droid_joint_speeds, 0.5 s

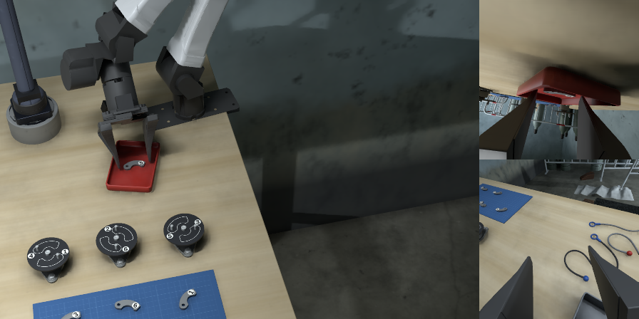R joints -49 -41 164 24 33 120, 300 -326 118, 82 33 -47, 42 -90 11, 75. L joints 84 -27 155 42 137 75, 172 152 18, 74 -5 -67, 6 100 0, 56. Camera 1217 -51 1098, -65 26 -72, 37 93 0

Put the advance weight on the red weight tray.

[0.00, 0.00, 0.00, 0.00, 0.00, 0.00, 0.00, 0.25, -0.09, -0.41, 0.59, 0.04, 0.29, 0.26]
